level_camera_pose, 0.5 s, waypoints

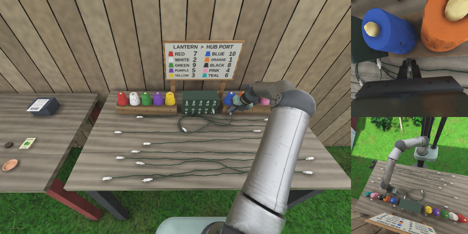R 345 653 687, -30 92 25, 95 31 1, 12. Base. Head 0 46. Camera 704, 0 72 70, 100 0 0
R586663422470592525595531501012 B500500500 E500500

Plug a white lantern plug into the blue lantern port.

R586663424470592526595531500000
